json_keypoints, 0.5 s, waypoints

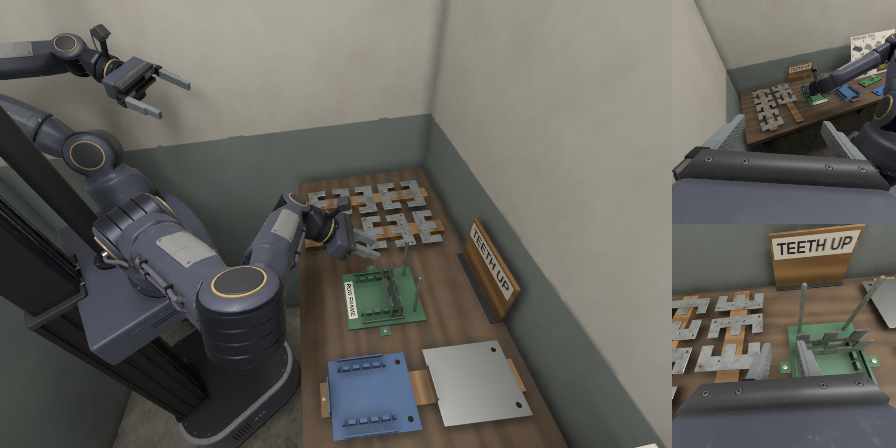R 445 -415 938, 63 -46 -63, -59 -81 1, 36. L 262 60 1241, 53 -73 -42, -84 -52 -14, 110. Base. Camera 95 -754 1508, 42 57 -70, 75 -66 -8
{"right": {"points": [370.2, -359.6, 1014.1, 461.7, -392.3, 938.3, 428.8, -437.4, 938.6]}, "left": {"points": [199.0, 148.7, 1292.2, 207.8, 26.4, 1232.3, 317.0, 94.6, 1250.1]}, "base": [0.0, 0.0, 0.000]}

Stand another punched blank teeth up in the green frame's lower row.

{"right": {"points": [489.1, -348.9, 1056.7, 521.5, -340.2, 938.5, 489.7, -382.5, 938.5]}, "left": {"points": [199.2, 148.8, 1292.1, 208.0, 26.4, 1232.2, 317.3, 94.6, 1250.0]}, "base": [0.0, -0.1, 0.000]}
